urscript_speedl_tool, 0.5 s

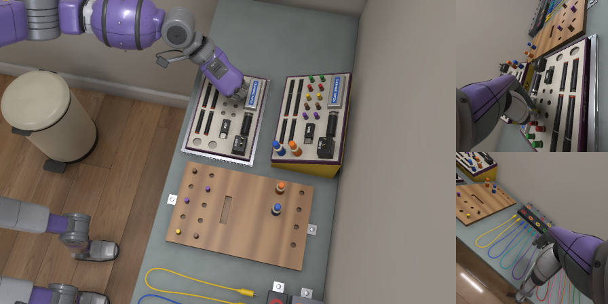R -215 785 -58, -10 99 0, 99 10 -7, 96, tips 15 -12 123, 21 106 124, 4 106 125, -13 107 122. L 9 891 514, 38 91 17, -58 9 81, 0, tips 15 -37 125, 16 -56 126, 6 -44 67, -10 -41 60. Base. Camera 914, -1 93 37, 100 2 0

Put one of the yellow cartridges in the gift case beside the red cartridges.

speedl(in_tool([0.000, 0.000, 0.000, 0.00, 0.00, 0.00]), a=5) # right
rq_move(0) # right
set_thumb([0.000, 0.000, 0.000]) # right
set_index([0.000, 0.000, 0.000]) # right
set_middle([0.000, 0.000, 0.000]) # right
set_ring([0.000, 0.000, 0.000]) # right
speedl(in_tool([0.002, 0.000, 0.002, 0.00, 0.00, 0.00]), a=5) # left
rq_move(255) # left
set_thumb([-0.004, 0.013, 0.004]) # left
set_index([-0.002, -0.012, 0.004]) # left
set_middle([0.000, 0.000, 0.000]) # left
set_ring([0.000, 0.000, 0.000]) # left
set_base([0.000, 0.000, 0.000])
